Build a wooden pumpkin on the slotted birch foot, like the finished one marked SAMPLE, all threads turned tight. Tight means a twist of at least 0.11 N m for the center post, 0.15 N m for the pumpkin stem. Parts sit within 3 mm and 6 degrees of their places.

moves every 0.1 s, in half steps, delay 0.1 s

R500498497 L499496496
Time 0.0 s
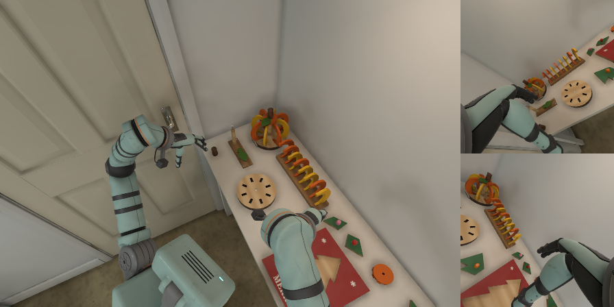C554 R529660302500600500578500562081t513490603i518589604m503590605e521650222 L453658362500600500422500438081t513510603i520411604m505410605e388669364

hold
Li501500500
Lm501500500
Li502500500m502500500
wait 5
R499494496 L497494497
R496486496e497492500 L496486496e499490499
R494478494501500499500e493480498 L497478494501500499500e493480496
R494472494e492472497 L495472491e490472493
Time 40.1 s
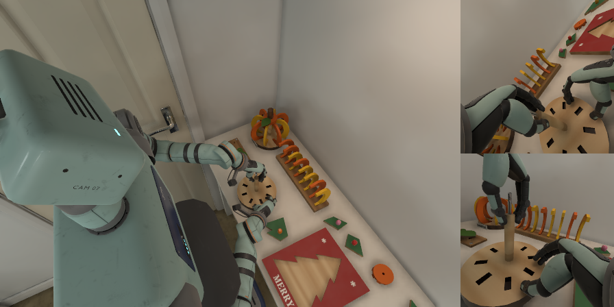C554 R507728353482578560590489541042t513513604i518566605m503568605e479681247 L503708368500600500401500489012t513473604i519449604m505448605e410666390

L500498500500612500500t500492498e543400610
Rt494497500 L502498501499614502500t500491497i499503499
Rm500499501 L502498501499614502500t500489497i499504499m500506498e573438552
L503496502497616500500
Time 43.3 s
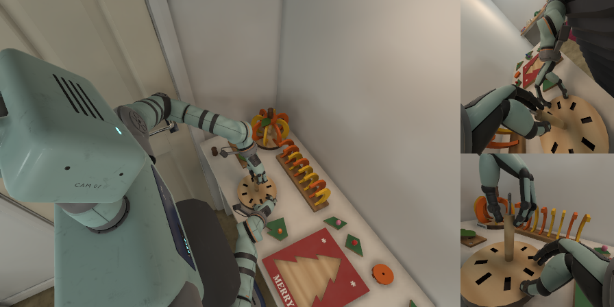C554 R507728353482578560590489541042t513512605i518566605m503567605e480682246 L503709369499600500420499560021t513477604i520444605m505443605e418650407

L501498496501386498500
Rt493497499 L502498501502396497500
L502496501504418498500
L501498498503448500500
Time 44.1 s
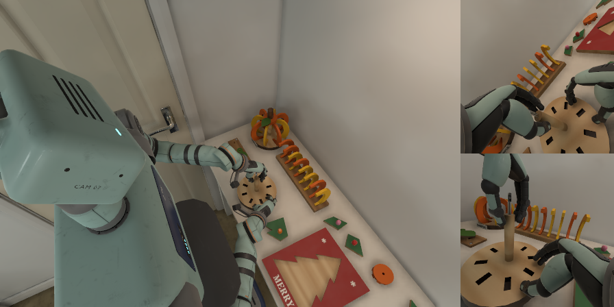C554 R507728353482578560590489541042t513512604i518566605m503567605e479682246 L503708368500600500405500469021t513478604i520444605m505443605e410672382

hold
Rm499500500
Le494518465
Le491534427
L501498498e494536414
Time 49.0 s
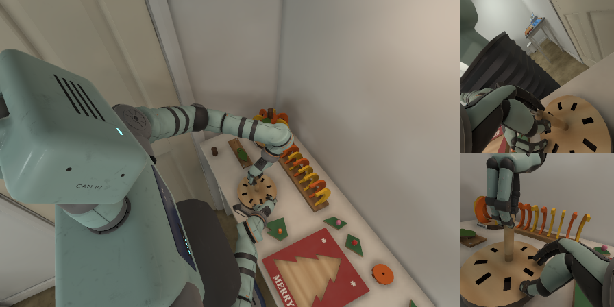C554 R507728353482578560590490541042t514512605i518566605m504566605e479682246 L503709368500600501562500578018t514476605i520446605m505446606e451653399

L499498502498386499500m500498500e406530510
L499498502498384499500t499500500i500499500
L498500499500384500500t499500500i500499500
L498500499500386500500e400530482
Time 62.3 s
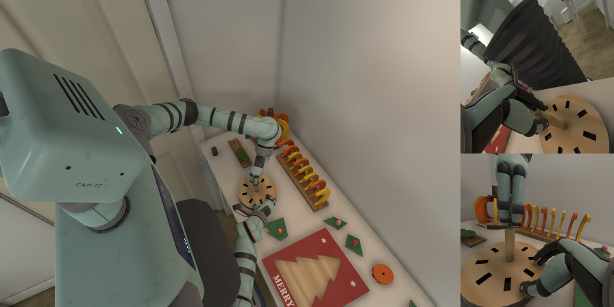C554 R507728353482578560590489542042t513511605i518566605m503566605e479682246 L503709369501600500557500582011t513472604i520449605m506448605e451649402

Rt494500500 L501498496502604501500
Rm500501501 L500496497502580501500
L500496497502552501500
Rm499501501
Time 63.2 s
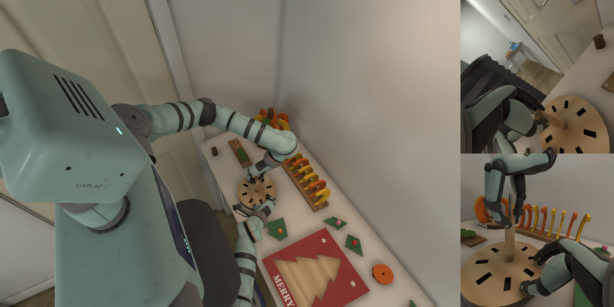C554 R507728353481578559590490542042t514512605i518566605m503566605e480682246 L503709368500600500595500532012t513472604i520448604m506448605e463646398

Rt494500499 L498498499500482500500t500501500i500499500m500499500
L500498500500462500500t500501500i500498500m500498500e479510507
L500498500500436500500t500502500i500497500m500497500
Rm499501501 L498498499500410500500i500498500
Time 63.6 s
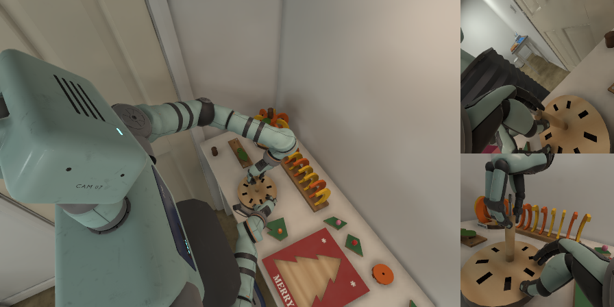C554 R507728353481578559590490542042t514512604i518566605m503567605e480682246 L503709368500600500585500552016t513474604i520446605m506446605e458648399

L497498500500394500500i500499500
L499498502500388500500i500501500
Rt493500500 L499498502500388500500i500501500e404522516
L498498499500388500500
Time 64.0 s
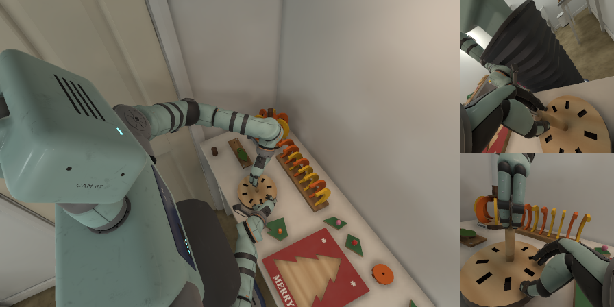C554 R507728353482578560590489542042t513512604i518566605m503567605e479682246 L503709368499600500521500598018t513476604i520445605m506445605e440652404

L498498499501388498500t500501500i500499500m500499500
L500498500500388497500
L500498500500388497500t500502500e412522482
L500498497501388498500i500499501e421540461
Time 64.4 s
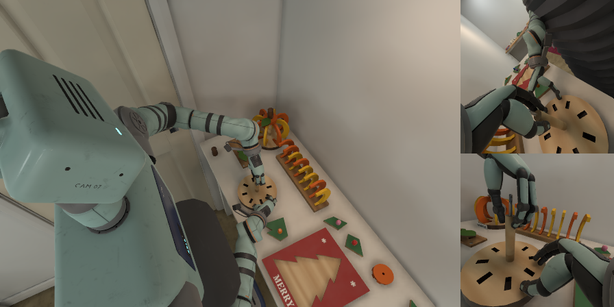C554 R507728353482578560590489542042t513512604i518566605m503567605e480682246 L503709368499600501440499580020t513477604i520445605m506444605e420655403

L501498496501388498500t500495500i500503501m500505500
Rm500501501 L502498497500390497500t500495500e447578405
L501496498500400497500i500506500m500505500
L500496500501422498500t500499500i500502499m499502499
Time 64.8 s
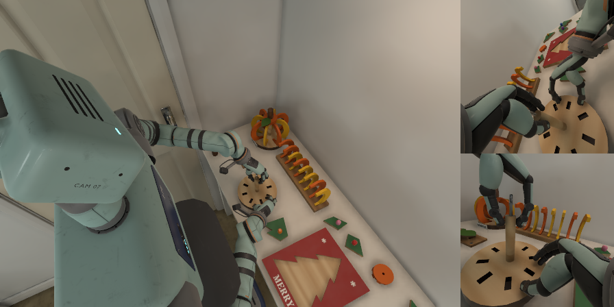C554 R507728353482578560590489542042t513513605i518566605m503567605e479682246 L503709368500600499400500509015t513474604i520447606m506446606e409670385

Rt493498500 L502498501503460500500t501495499i499503499m499504498
Rm499500501 L500498500503506500500t501491497i499504498m499506497
L500498500502546501500t501493498i499503499m500505498
L503500500502574501500
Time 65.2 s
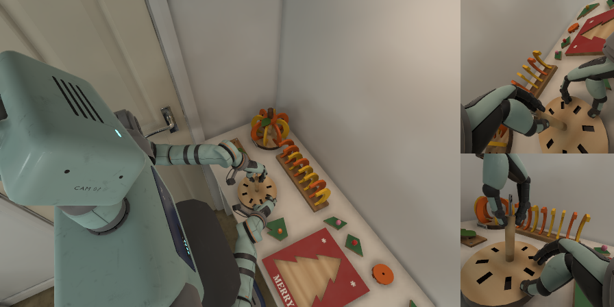C554 R507728353482578560590489541042t513513605i518566605m504567606e479682246 L503709368500600500400500493012t513472604i520449605m505447605e408670385

L502498501500586500500t500493498i499504499m500505498
L502498501497588500500t499491497e540430582
Rt494497499m499500500 L502498501497580500500m500505498
L502496501500562500500t499491497
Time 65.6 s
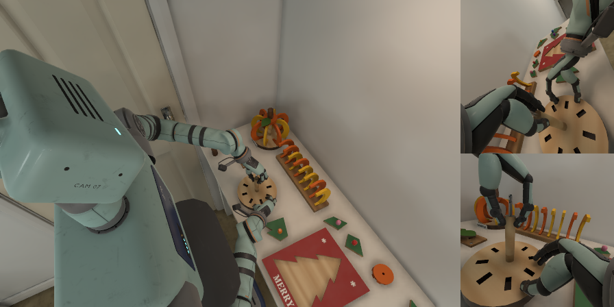C554 R507728353482578560590489541042t513513605i518566605m503567606e479682246 L503709368500600500415500553011t514472604i519449605m505448605e416656402

L503496500500538500500
L503496500500518500500t498491497
hold
hold
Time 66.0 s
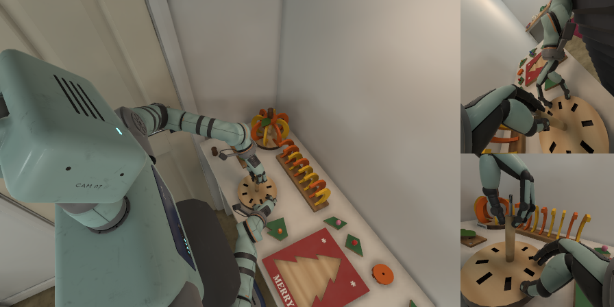C554 R507728353482578560590489541042t513512604i518566605m503567605e479682246 L503709368500600500431500572011t514472604i520449605m505448605e419653405

L501500498500522500500t498489496i499506498m500506497
L501502498500542500500t499482493i499509497m500509496
L503500500499550502500t499481493m500510496
L504500498499546502500t499480492i499509497m499511496
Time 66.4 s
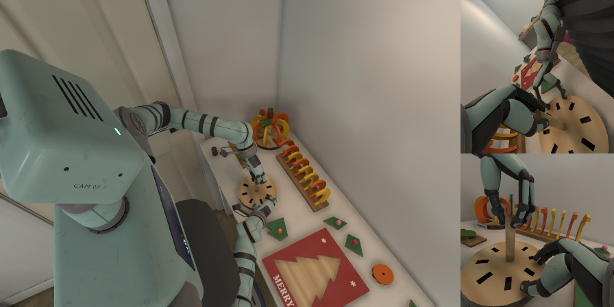C554 R507728353482578560590489541042t513512604i518566605m503567605e479682246 L503709368500600500447500585010t513472604i520450605m505448605e425652406

Rm500499500 L504500498500528500500
Rt494498500
hold
Rm500499501
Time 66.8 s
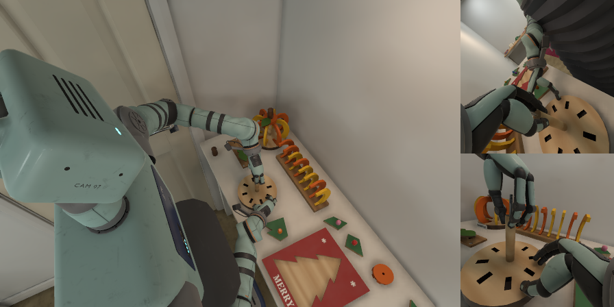C554 R507728353482578560590489541042t513512604i518566605m503567605e479682246 L503709368500600500462500593009t513472604i520451605m504449605e428651406

L502500497500504500500
L502500497502522501500
L504500498502542501500
L504500498500550500500
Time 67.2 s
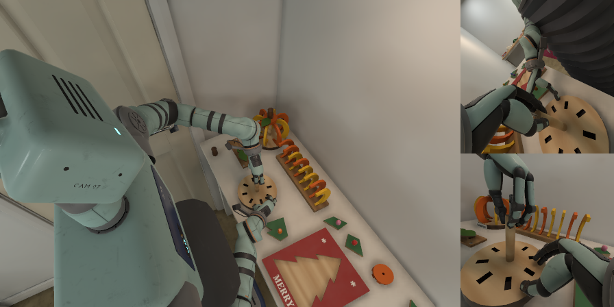C554 R507728353482578560590489541042t513513604i518566605m504567605e479682246 L503709368500600500474500596009t514472604i520451605m504449605e432651406

L502500497500546500500
Rm499499500 L502500497500528500500t496480492
hold
Rt493498500
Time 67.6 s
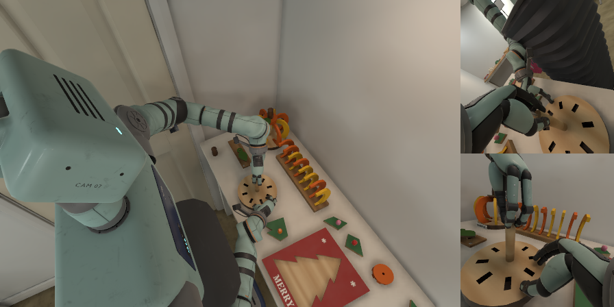C554 R507728353482578560590489541042t514512604i518566605m504567605e479682246 L503709369501600500500500600008t515471604i520451605m504449605e437650406

hold
hold
L501498498t494481492m501509496
hold
hold
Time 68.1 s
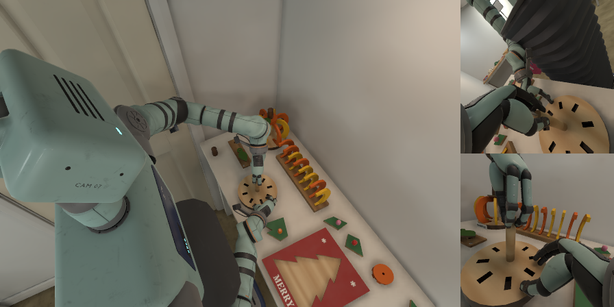C554 R507728353482578560590489541042t514512605i518566605m503567605e479682246 L503709369501600500500500600008t515471604i520451605m504449605e437650406

Rt493497500
Lt495484493i498507497m500508496
L500498497500498500500t497493498i499503499m500504499
L501498496502494501500t500501500i500499500m500499500
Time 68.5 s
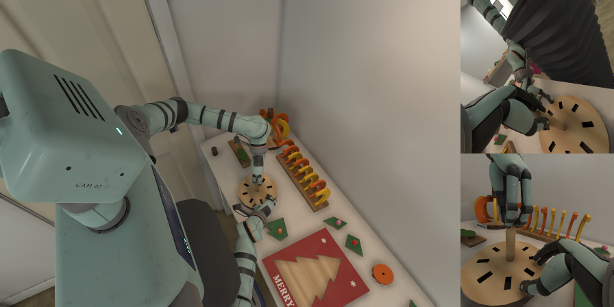C554 R507728353482578560590489541042t514512605i518566605m503567605e479682246 L503709369501600500499500600009t515472604i520451605m504449605e437650406

L501488496502478501500t500501500
L500472497499458502500t500501500i500498500m500498500
L500456500498432503500t500501500i500498500m500498500
L502446501497408508500t500503500i500495500m500495500
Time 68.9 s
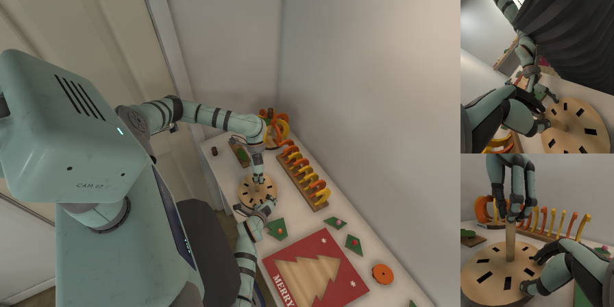C554 R507728353482578560590490541042t514512605i518566605m503566605e480682246 L503704369499600500467500594014t515474604i520449605m504447605e430648408

L502450501481402524500t499510500i500489500m500490500
Rt493497499 L505458504462408539500t498512500i500487500m501489500
L505470509445418544500
L503480510431424540500e464508494
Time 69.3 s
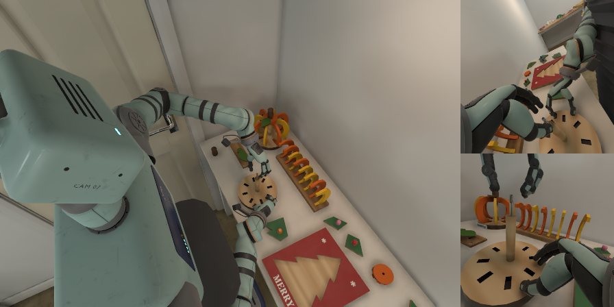C554 R507728353482578560590489541042t514512604i518566605m503567605e479682246 L503695369483593468413501550036t514485604i520436605m505436605e422642412

L495490503421430529500e448530479
L489496494416432520500e432548464
Rt493497500m500500501 L490500484415430507500
L492502471417428496500
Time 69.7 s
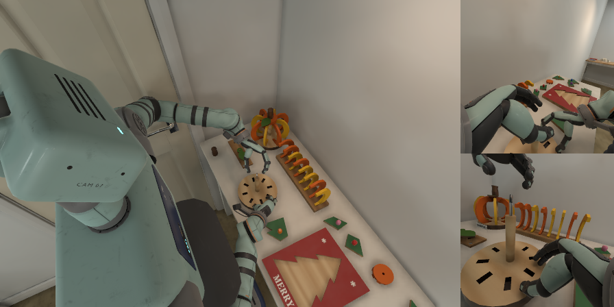C554 R507728353482578560590489541042t514512604i518566605m503566605e479682246 L503692366504552415400501496040t513487604i520434605m505434605e408652404

L500498462426424485500
L508494461437420476500
Rm499500501 L512492471458428479500
L514494485480444487500
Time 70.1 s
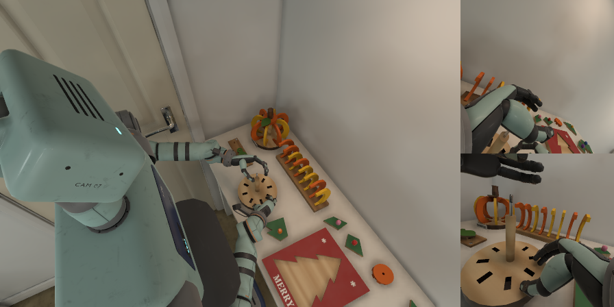C554 R507728353482578560590489541042t514512605i518566605m504567606e479682246 L506690360557506418418500443040t513487604i520434605m505434605e392672371

L511498493494466495500
hold
hold
hold
